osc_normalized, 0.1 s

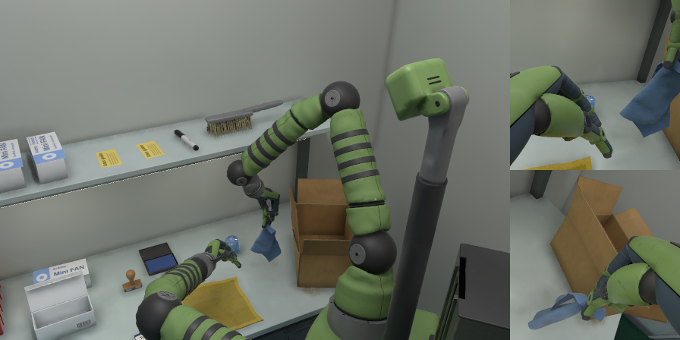R 424 -477 229, -6 9 -99, -57 -82 -4, 0, tips 16 35 146, 15 49 145, 6 36 68. L 495 -377 128, -42 -55 -72, -60 77 -24, 9, tips 17 -25 147, 15 -62 144, 6 -34 82. Camera 14 813 1283, 28 -80 -53, -94 -34 1

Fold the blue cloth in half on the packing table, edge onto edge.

[-0.018, 0.044, 0.047, -0.002, -0.005, 0.048, 1.00, 0.000, 0.000, 0.000, 0.000, 0.000, 0.000, 0.000, 0.000, 0.000, -0.003, 0.013, -0.007, -0.016, 0.077, -0.002, 0.88, 0.000, 0.000, 0.000, 0.000, 0.000, 0.000, 0.000, 0.000, 0.000]
